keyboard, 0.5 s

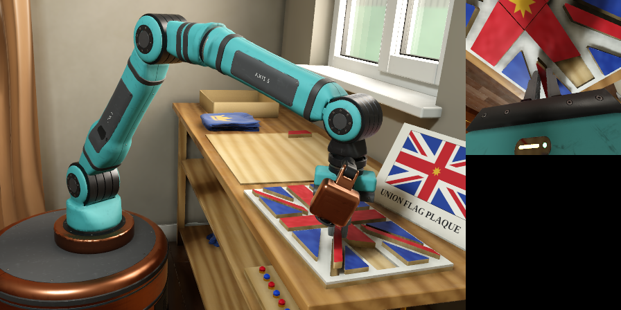R 226 403 835, 0 100 0, 98 0 -19, 14. Camera 1202, 2 30 95, 100 -5 0

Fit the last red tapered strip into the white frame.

> f10 e1 x14
